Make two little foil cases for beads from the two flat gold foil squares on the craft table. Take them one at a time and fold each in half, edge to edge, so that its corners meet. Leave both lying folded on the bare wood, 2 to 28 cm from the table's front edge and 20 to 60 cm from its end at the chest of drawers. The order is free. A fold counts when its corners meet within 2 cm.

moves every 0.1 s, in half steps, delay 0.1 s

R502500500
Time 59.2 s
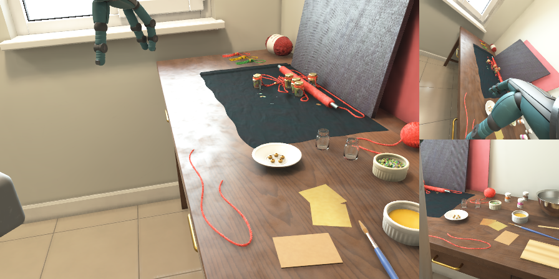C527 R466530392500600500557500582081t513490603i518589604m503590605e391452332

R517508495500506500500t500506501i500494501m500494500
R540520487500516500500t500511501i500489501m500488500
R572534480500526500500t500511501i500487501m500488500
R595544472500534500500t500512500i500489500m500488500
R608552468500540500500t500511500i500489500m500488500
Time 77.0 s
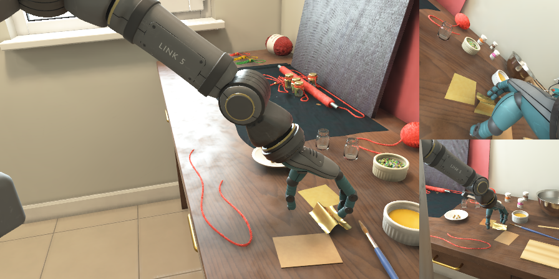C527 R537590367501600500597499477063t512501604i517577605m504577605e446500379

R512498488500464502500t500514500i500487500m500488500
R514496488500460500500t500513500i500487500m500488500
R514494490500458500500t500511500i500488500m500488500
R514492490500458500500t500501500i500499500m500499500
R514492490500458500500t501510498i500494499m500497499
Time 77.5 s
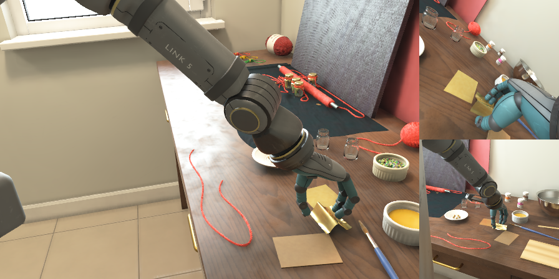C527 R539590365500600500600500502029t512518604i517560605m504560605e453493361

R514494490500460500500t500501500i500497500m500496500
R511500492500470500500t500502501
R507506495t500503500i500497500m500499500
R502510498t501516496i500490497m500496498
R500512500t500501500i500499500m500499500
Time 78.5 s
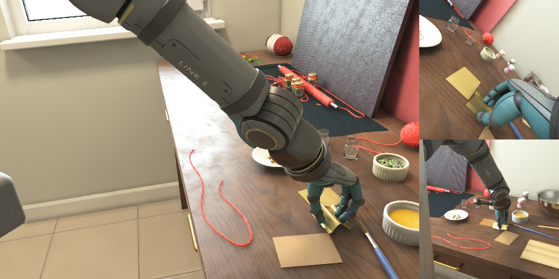C527 R542592363500600500597500524021t513523604i517556605m504556605e457495350

hold
hold
Rt500506500i500494500m499494500
Rt501508500m499492500
Ri500493500m500493500
hold
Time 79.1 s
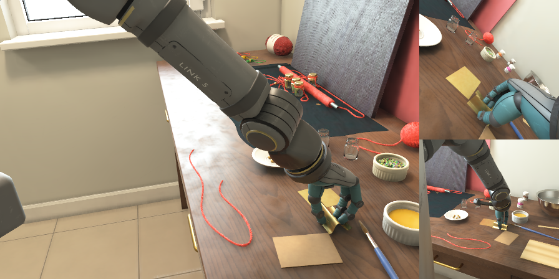C527 R542593363500600500597500524010t513528604i517551605m503550605e457495350

hold
hold
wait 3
Rt499494500i500506500m500506500
R500498502
Rm500505500
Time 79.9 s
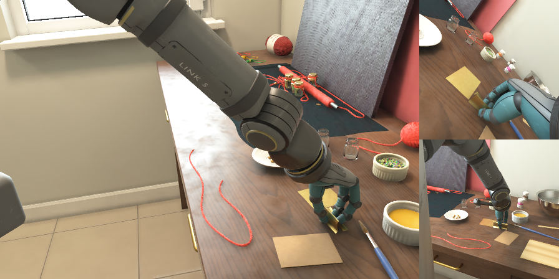C527 R542593363500600500597500524013t513527604i517552605m504552605e457495350

hold
R500498500m500501500
hold
R498496502
R499492504
R499490506
R499488506
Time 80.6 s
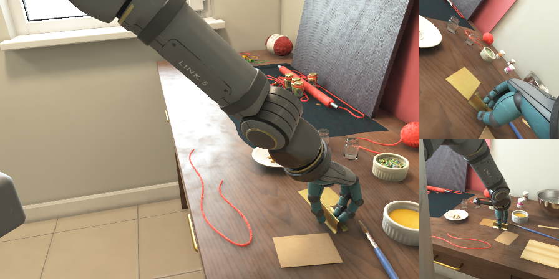C527 R541592363500600500597500524017t513525604i517554605m504554605e457494350

R499490506
hold
hold
hold
hold
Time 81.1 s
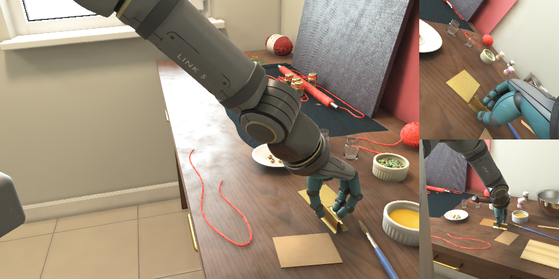C527 R541590364500600500597500524017t513525604i517554605m504555605e456493351

Rt500507500i500493500m500492500
hold
Ri500494500
hold
hold
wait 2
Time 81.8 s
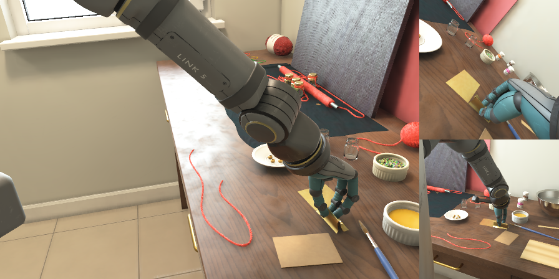C527 R541590364500600500597500524003t513531604i517547606m504547605e456493351

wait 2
R500494500
R498490500502500498500
R490490500502504488500
R478492500502506477500
R470492501503508467500
R468486503504508461500
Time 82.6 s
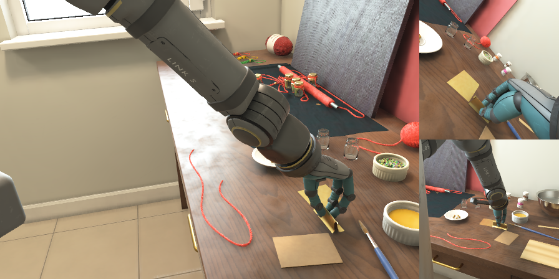C527 R539590364509600500597491521003t513531604i517547606m504547605e456491338

R469482507507510456500
R469482511508510452500
R467490511508510452500
R465496510509510454500
R463502508507510456500
